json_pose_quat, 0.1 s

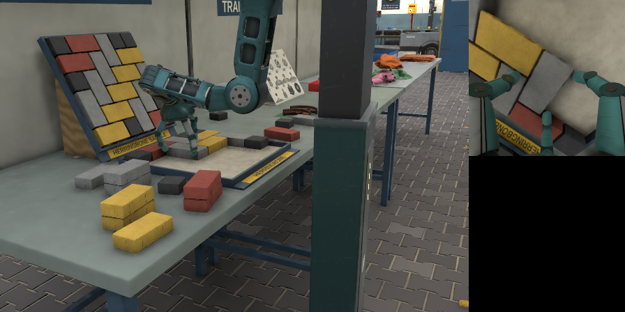R 374 -124 48, -2 -23 -97, 12 96 -23, 98, tips 0 -57 152, 50 29 152, -50 29 152. Base. Camera -264 1046 414, 36 -89 -29, -93 -37 -2
{"arm": {"position": [0.374, -0.124, 0.048], "rotation": [0.005, -0.062, -0.991, 0.118], "gripper": 0.098, "thumb": [0.000, -0.057, 0.152], "index": [0.050, 0.029, 0.152], "middle": [-0.050, 0.029, 0.152]}, "base": [0.000, 0.000, 0.000]}

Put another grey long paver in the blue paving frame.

{"arm": {"position": [0.375, -0.121, 0.063], "rotation": [0.004, -0.058, -0.991, 0.118], "thumb": [0.000, -0.058, 0.152]}}
